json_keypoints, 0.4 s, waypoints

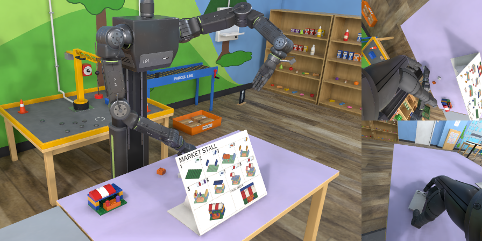R 214 142 16, -38 28 -88, 60 80 0, 35, tips 13 7 93, 12 71 94, 5 37 62, -8 34 56, -18 32 50. L 496 311 441, 2 -80 -60, 53 -50 69, 81, tips 13 10 103, 18 -89 104, 3 -90 105, -11 -90 102, -24 -88 86. Base. Camera 1355 -1003 865, -67 64 -37, 68 73 3
{"right": {"points": [258.8, 108.8, 121.7, 197.3, 120.5, 15.8, 229.9, 164.3, 15.8], "thumb": [12.6, 6.8, 92.6], "index": [12.3, 71.3, 93.6], "middle": [4.9, 36.7, 62.1], "ring": [-7.9, 34.1, 55.8], "little": [-17.6, 32.3, 49.8]}, "left": {"points": [494.1, 407.1, 512.8, 523.0, 285.8, 475.8, 470.0, 336.0, 406.6], "thumb": [12.6, 10.3, 103.3], "index": [17.7, -89.0, 104.3], "middle": [3.4, -89.5, 105.2], "ring": [-10.5, -90.1, 102.1], "little": [-23.6, -87.9, 85.7]}, "base": [0.0, 0.0, 0.000]}

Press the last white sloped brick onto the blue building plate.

{"right": {"points": [258.6, 108.5, 113.8, 197.0, 120.1, 7.8, 229.8, 164.1, 7.8], "thumb": [12.2, 7.2, 93.4], "middle": [4.9, 36.7, 62.2], "ring": [-8.0, 33.7, 55.4], "little": [-17.4, 32.2, 49.7]}, "left": {"points": [494.0, 406.7, 513.0, 522.9, 285.4, 475.9, 469.9, 335.7, 406.7], "index": [17.8, -89.0, 104.3], "middle": [3.4, -89.5, 105.3]}}
